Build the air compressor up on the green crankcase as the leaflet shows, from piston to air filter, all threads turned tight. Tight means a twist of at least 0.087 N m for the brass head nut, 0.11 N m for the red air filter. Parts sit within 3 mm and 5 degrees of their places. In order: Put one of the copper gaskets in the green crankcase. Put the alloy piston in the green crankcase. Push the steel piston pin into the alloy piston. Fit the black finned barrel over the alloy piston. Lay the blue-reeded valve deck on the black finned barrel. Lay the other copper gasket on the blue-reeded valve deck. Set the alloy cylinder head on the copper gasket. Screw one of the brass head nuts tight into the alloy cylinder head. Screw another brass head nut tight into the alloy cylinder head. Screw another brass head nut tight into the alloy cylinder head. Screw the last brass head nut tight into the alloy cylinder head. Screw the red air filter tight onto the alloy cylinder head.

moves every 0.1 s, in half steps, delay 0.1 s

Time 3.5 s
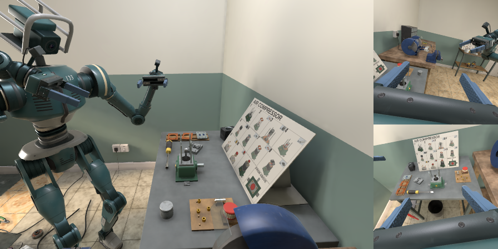C522 R417538396583552518522499402110e332548334 L457540469502506400400501498110e420602532

R485574471502530535500e486446496
R479570464503532532500e485448500
R476562459502534529500e484450501
R474556453501534525500e482458501
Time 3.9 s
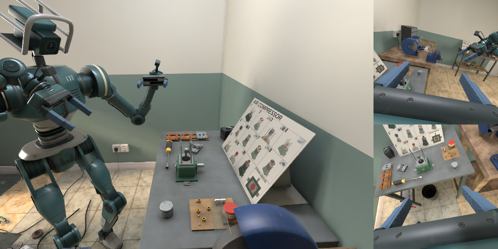C522 R414556389568574502497504400110e328534333 L457540468502506400400501498110e420602532

R472548452500534523500e482464501
R472540454500532521500e484464503
R473534458501530516500e485466504
R477528463499526513500e486476502
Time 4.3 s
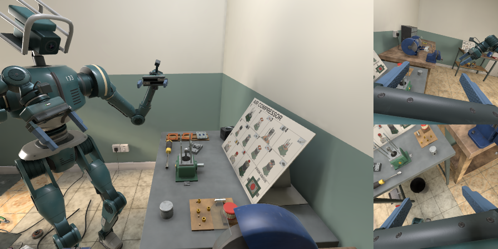C522 R409565380555582488475503403110e326528333 L457540468502506400400501498110e420602532

R478520469501520510500e486484502
R483514478500516506500e490486503
R490508486499510504500e497488503
R496504495
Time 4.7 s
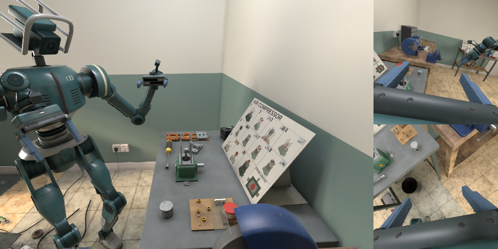C522 R404570373546586480459501409110e322524334 L457540468502507400400501498110e420602532

R499502498
hold
hold
hold
B502499502
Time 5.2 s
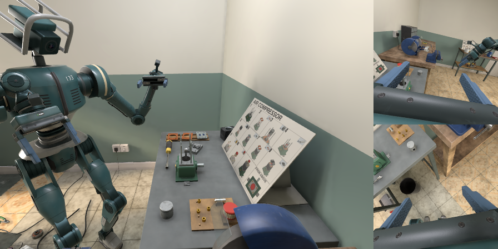C522 R404570372545587479458500409110e322524334 L457540468502506400400501498110e420602532

B506495509
B512490518
B519484527
B525480535
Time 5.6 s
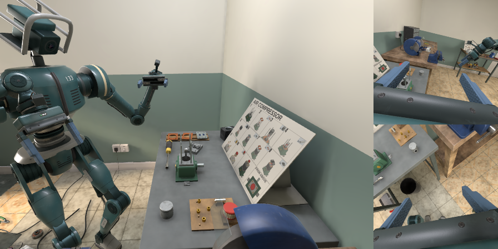C522 R408570371546587481462500408110e327524330 L458540469505506400400501495110e419602531

B530476543
B534473550
B538470555
B542468559
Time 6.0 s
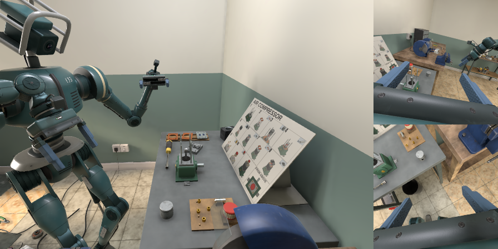C522 R428570364549587488476500403110e355524310 L462540468521506402402501479110e414602524

B544466562
B545466563
B545466564
B545466563
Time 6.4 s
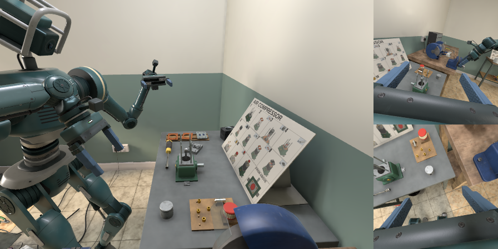C522 R450570360550587496492500400110e383524297 L466540469536506407407501464110e410602516

B543467561
B540469557
B536472552
B532475546
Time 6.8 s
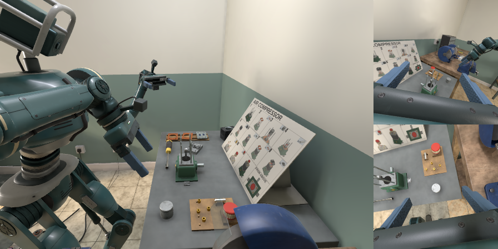C522 R474570360550587505510500401110e420524286 L471540470552507415415501448110e407602507

B527479539
B521483531
B515487522
B509492513
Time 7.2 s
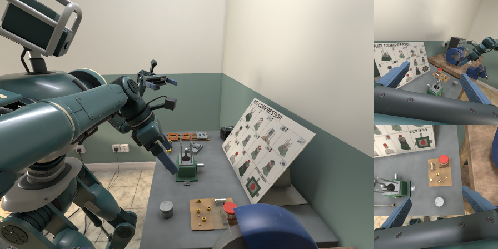C522 R490570362549587511522500402110e448524283 L474540471562507422421501438110e406602500

hold
hold
hold
hold
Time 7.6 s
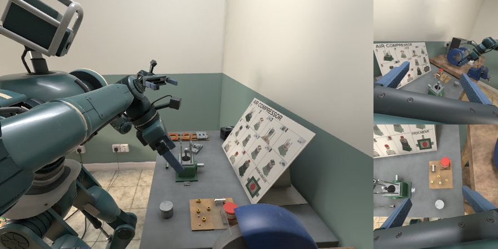C522 R491570363549587511522500403110e450524282 L474540472562506422422501438110e406602499

hold
R504510500499488502460
R510520497499472504460
R515534495499456504460
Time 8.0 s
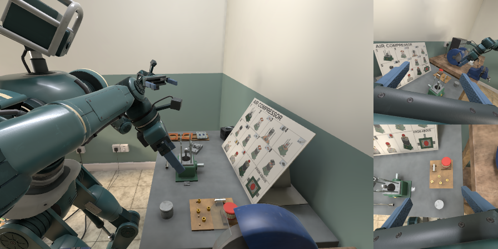C522 R491572363547587514528500404103e449524282 L474540472562506422422501438110e406602499

R520542493498446506464
R520548493497440507500
R520548493496436505500
R521548491496434505500
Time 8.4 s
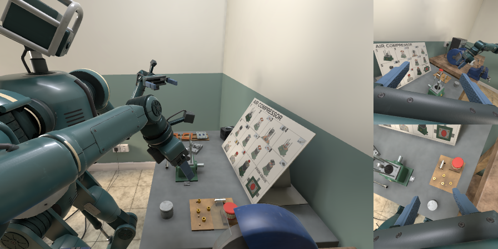C522 R496582361532590530568500427063e446533277 L474540471562507422422501438110e406602499

R521548489494434504500e506516502
R521548489495436502500
R520546488495436502500
R518546488493438502500
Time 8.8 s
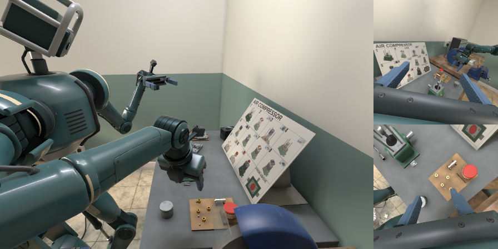C522 R500591359515592537592500461062e447536278 L474540471562507422422501438110e406602499

R518544488494444500500
R512538492496460500500
R506530496496480499500
R503518499498492499500
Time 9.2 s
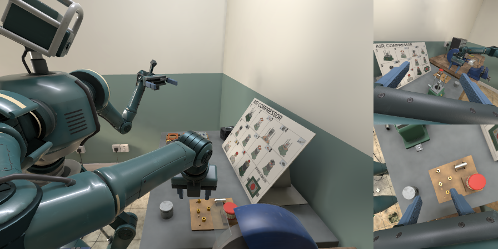C522 R503601357501593536600500496062e452541282 L474540471562507422422501438110e406602499

hold
R500500500
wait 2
L501500498
L504500495502500501500
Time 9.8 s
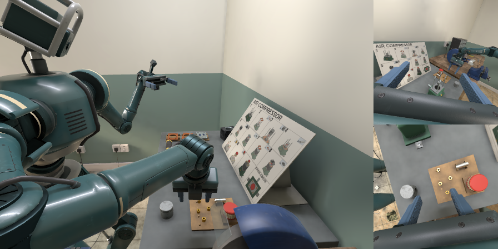C522 R503601357501593536600500497062e452541282 L474540471562506422422501438110e406602499

L509498488503502503500
L512498481504502506500
L516498476506502507500
L518500471508504507500
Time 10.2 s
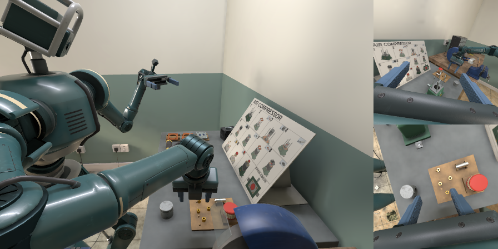C522 R503601357501593536600500497062e452541282 L476540468561510422421501439110e407600501

L520502465509504510500
L524504462510502513500
L523508458512502513500
L523512458512500513500e513462527
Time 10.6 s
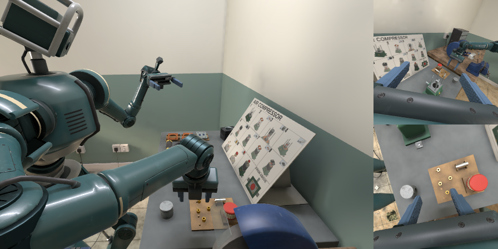C522 R503601357501593536600500497062e452541282 L481540461558521421420498441110e411595506

L523518458514498514500e509456532
L522524459518498516500e513452533
L524532462519496516500e513450533
L523540468519492516500e508446533
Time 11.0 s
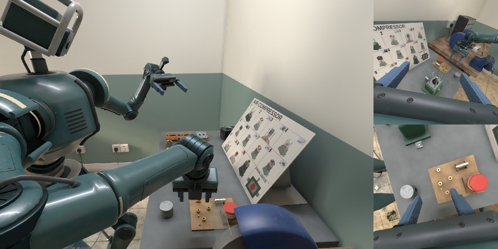C522 R503601357501593536600500497062e452541282 L486545451555536425420496440110e414586512

L520546476519488518500e502444533
L519552486521486519500e500440532
L519560497521484517500e494438532
L516566508521482517500e488438530
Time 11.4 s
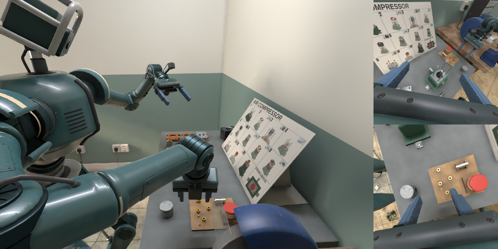C522 R503601357501593536600500497062e452541282 L491555447555554436427495432110e415574519

L511568521519480516500e483440526
L506568535518476516500e475442525
L501568546518474516500e472440523
L498568555516474515500e469442520
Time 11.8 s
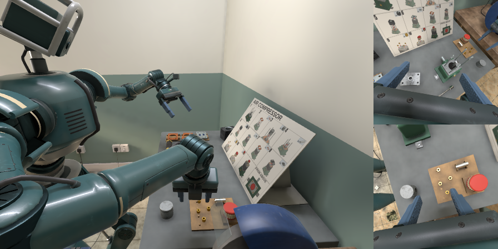C522 R503601357501593536600500497062e452541282 L493572453556570457441498419110e410558526

L492568564514472514500e460446519
L487564570512472513500e457452515
L481560574511472511500e457456511
L477556575509470510500e456464508
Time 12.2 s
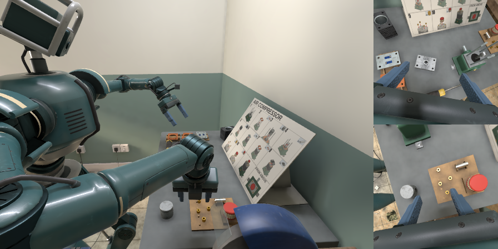C522 R503601357501593536600500497062e452541282 L491584466556578473457500410110e404549529

L471552574506470511500e457468507
L468548571505472510500
L465546568505474509500
L462542563503476508500
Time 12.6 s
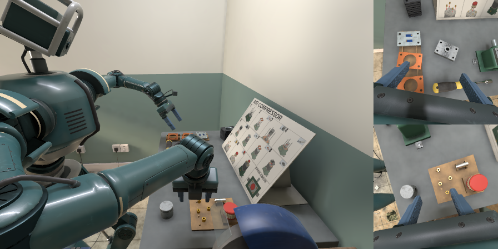C522 R503601357501593536600500497062e452541282 L485595481554583488477502403110e394542530

L463536556502476507500
L463532550500478504500e462486498
L464530542499482504500e460504497
L470524533499484504500e468510498
